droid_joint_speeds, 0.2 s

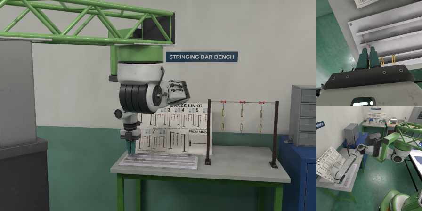R joints -19 87 -110 86 84 -69 -106, 692 490 863, 6 4 -100, 56 -83 0, 10. Torso joints 427. Base. Camera -325 -743 1337, 69 71 -14, 71 -70 0

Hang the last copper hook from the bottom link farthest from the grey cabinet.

[-0.01, -0.02, -0.02, -0.02, -0.02, 0.01, -0.10, 0.89, 0.000, 0.000, 0.000, 0.00]
